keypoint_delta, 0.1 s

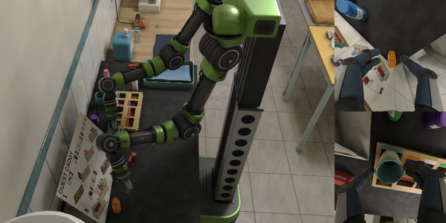R -242 1333 1098, 0 100 0, -27 0 96, 69, tips 0 -44 145, 12 42 147, -12 42 146. L -160 1270 727, 0 100 1, 67 0 -74, 43, tips 0 30 146, 12 -29 147, -12 -30 147. Base. Camera 1416, 2 74 67, 100 -2 0

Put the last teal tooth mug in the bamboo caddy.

R500484500501499501501499501t500500500i500500500m500500500 L500500500497500504503500497t500499500i500501500m500501500 B500500500
